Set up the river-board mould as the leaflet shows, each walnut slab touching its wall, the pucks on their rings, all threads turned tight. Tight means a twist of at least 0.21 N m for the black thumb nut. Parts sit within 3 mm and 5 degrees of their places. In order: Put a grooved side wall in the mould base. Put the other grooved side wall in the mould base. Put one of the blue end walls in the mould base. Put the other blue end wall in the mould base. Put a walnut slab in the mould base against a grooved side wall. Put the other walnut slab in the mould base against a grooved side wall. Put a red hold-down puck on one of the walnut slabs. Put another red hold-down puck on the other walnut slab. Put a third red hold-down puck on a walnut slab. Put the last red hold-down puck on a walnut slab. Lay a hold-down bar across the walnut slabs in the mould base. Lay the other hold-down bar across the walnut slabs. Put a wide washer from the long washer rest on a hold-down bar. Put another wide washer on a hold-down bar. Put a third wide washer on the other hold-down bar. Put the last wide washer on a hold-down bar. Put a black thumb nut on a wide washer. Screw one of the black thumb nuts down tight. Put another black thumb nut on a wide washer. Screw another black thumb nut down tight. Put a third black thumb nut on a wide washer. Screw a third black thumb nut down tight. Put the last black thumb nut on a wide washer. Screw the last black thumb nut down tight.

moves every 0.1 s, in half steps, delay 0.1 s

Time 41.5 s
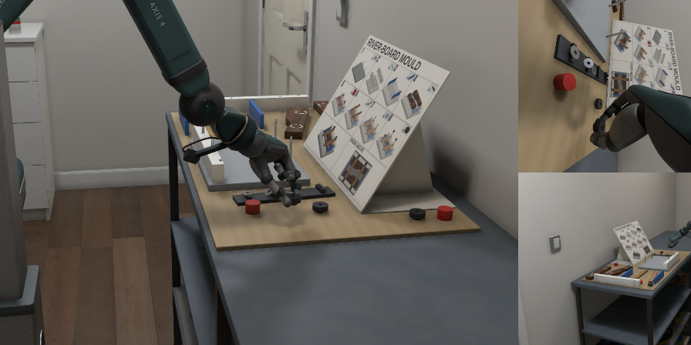C520 R518616553549581468555499584012t515527624i515565626m507544563e435496530

R490522472498504501500
hold
R501504496
hold
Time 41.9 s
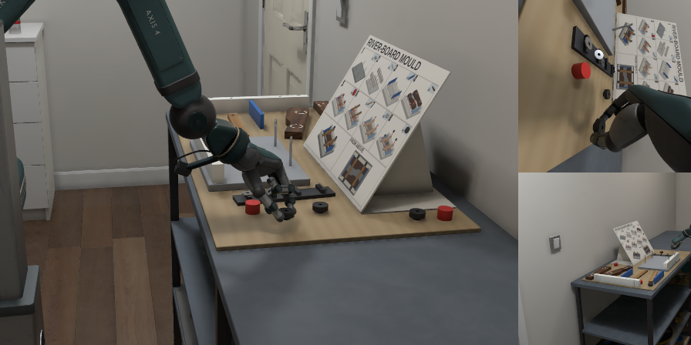C520 R516619548548581466557500582012t515527624i515565626m507544563e437497528

hold
hold
R500504500
R500510500
R500518500502502499500
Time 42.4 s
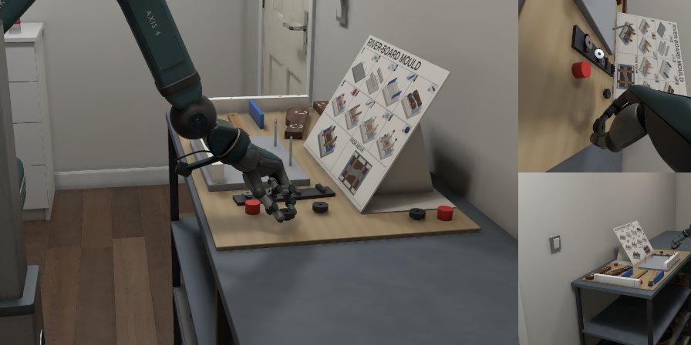C520 R516619548548581466557500582012t515527624i515565626m507544563e437497528

R500522500
R500522500500500500500
R500520500
R500512500
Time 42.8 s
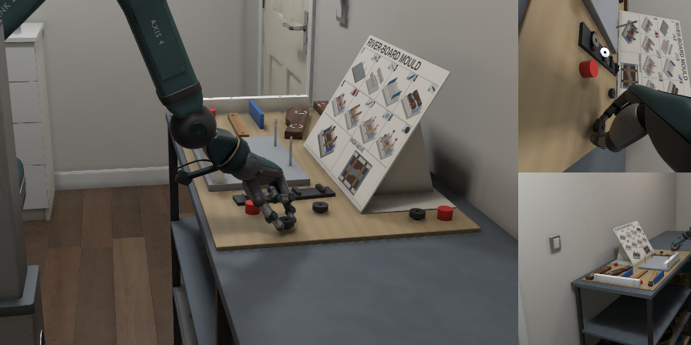C520 R516624548548581466558500582012t515527624i515565626m507544563e440500529

Rt502508498m500501500
hold
R500502500
Rt502506499i501494498
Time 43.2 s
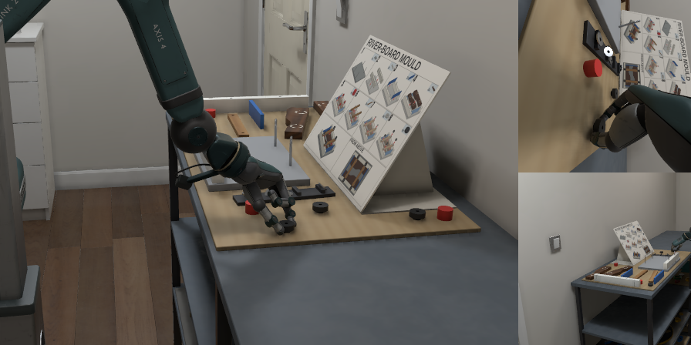C520 R517625548548581466557500582013t515527624i515565626m507545563e441501529

Rt500502500i500498500
Rt500499500i500501500
Rt500497500i500503500
Rt500495500i500505500
Rt500492500i500509500m500499505
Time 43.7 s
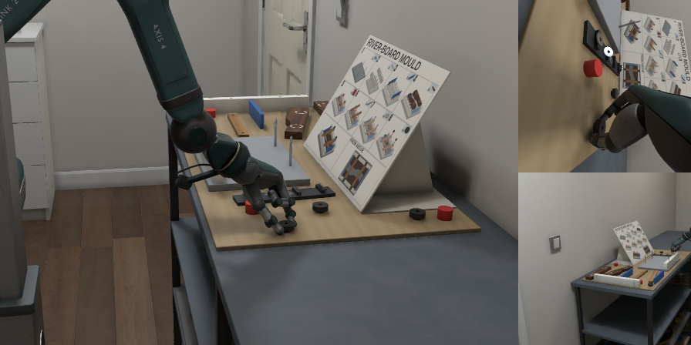C520 R517625548548581466557500582016t515525624i515567625m507545563e441501529

Rt501492500i500510500m500499506
Rt501493500i500510500m499500506
Rm499500506
Rm500500505
